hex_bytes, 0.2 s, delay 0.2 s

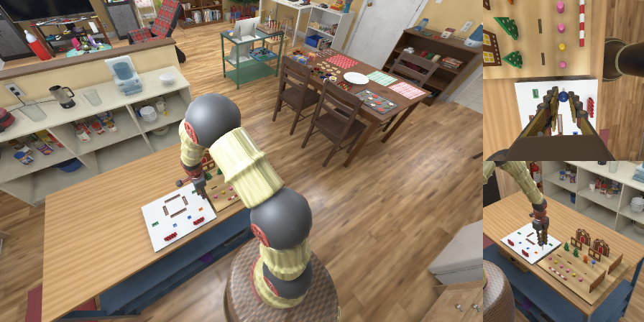R -202 867 471, 0 100 0, 53 0 -85, 21. Base. Camera 1846, 0 78 62, 100 0 0

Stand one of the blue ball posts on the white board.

5B887080E800800800FFE800800800
